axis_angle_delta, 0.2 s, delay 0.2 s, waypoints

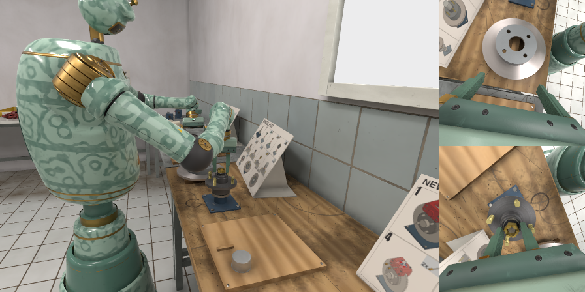R 449 -39 131, 1 0 -100, -95 31 -1, 36. L 428 388 136, 1 -48 -88, -100 -1 -1, 110. Base. Camera 190 -911 479, 27 92 -27, 96 -27 2

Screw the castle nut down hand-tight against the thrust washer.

right position: 0.0 0.0 0.0; rotation: 0.00 0.00 1.00 13.0
left position: 0.0 0.0 0.0; rotation: 0.28 0.89 0.37 0.8
base: 0.0 0.0 0.0
